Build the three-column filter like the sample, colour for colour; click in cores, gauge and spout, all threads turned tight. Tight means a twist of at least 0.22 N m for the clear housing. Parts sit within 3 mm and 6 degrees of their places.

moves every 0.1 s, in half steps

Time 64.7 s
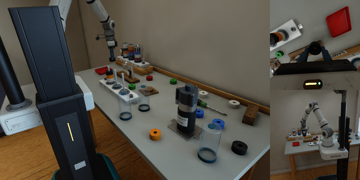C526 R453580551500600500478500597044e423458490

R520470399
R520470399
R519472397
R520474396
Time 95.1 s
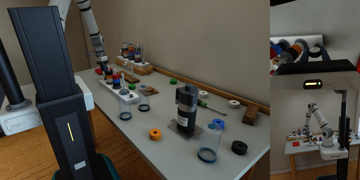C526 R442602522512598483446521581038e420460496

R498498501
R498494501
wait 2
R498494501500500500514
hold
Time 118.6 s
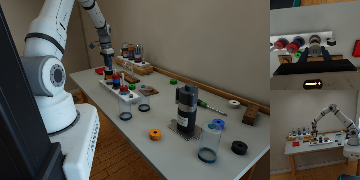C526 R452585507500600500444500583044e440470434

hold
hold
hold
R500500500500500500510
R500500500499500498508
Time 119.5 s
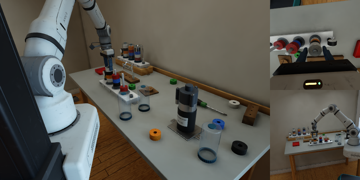C526 R452585507500600500444500583058e440471434

R509442481
R523444450
R538466421
R546488404
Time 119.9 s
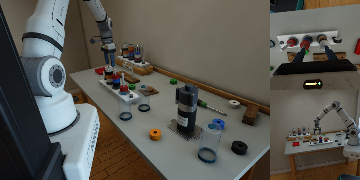C526 R458575495500600500444500583069e441462424

R546496400
R546498400
R547498401
R547500401
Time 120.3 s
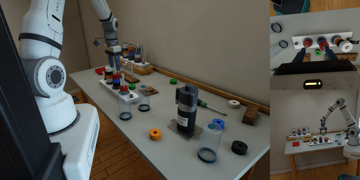C526 R468575474500600500444500583069e445454411

R547500401
R547500401
R547500401
R547502401500500500500
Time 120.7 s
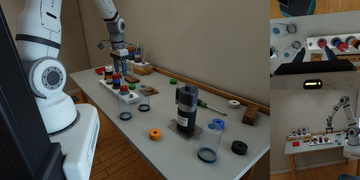C526 R478575453500600500444500583069e448448399

R547504401
R547506401
R550508402
R556508406
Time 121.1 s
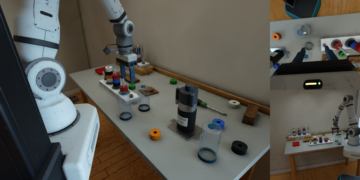C526 R488577432500600501444499583069e450445389

R562506410
R566506413
R568506414
R566508413
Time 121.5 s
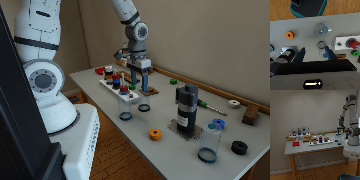C526 R502578413500600501444499583069e456445382

R560512411
R551518406
R546528404
R536544411
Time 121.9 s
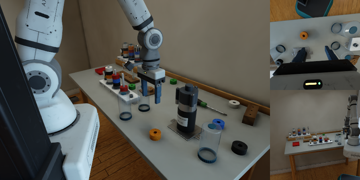C526 R512583393500600501444500583069e463446375

R523560421
R509580439
R501592453
R497580470
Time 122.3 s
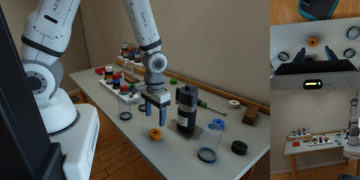C526 R514600381500600500444500583069e479453373

R497556479
R497532488
R499516494500500500500
R502506499
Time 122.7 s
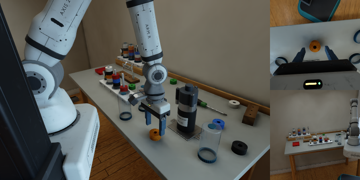C526 R514606378500600500444500583069e487459373

hold
hold
hold
hold
R500514500
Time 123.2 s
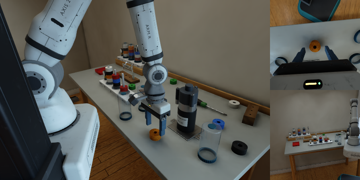C526 R514607378500600500444500583069e487459373

R500528500
R500536500
R501530502
R500518500
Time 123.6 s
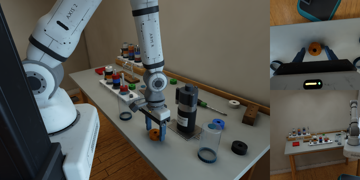C526 R514613379500600500444500583069e493464374

hold
hold
R500498500500500500470
hold
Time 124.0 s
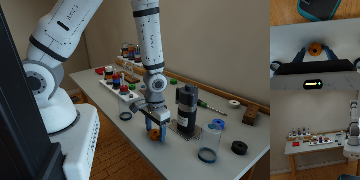C526 R514614378500600500444500583066e494464374

R500500500
hold
hold
hold
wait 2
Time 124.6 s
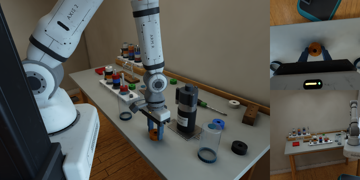C526 R514614378500600500444500583044e494464374

R501466511
R503432521
R504408527
R503402531
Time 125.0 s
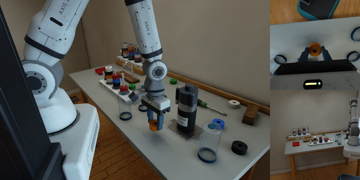C526 R514602382500600500444500583044e483456374

R499402542
R491410553
R480434571
R470456588
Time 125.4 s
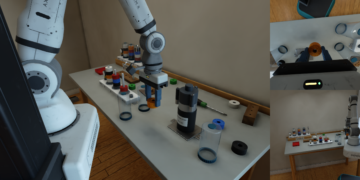C526 R512583393501600500444500583044e465447375

R458468596
R449472594
R442478590
R439484587
